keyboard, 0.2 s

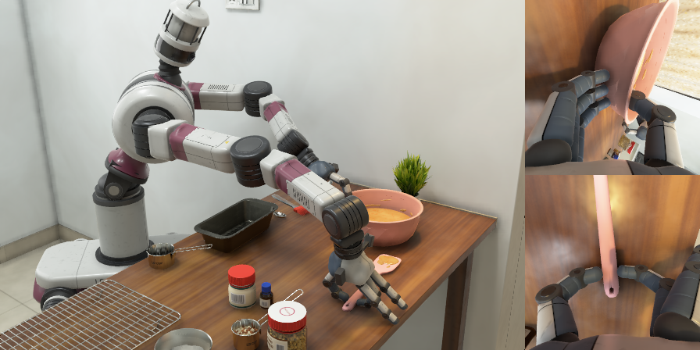R 184 730 1111, 13 98 17, 84 -2 -55, 18, tips 0 -22 128, 23 103 129, 0 14 130, -23 102 130. L 214 671 1517, 59 58 -56, 43 -81 -39, 16, tips 0 21 144, 23 -13 146, 0 -13 146, -23 -9 146. Camera 730, -1 36 93, 100 3 0

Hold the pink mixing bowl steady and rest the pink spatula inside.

R> x3 thumb 0 2 0 middle 0 -2 -1 L> x15 thumb 0 -2 -1 index 0 1 0 ring 0 1 0
